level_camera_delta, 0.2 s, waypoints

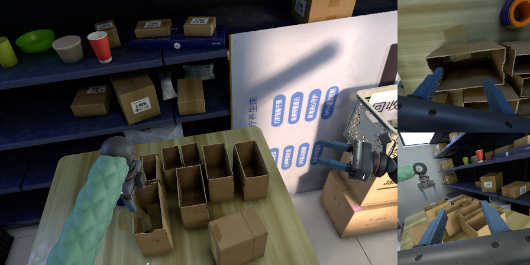R 310 640 553, -92 0 40, 40 0 92, 61. L -262 738 498, 0 100 0, 16 0 99, 73. Camera 979, -6 69 72, 100 9 0

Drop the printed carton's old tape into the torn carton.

R500500500500500500500 L498507499500480500500
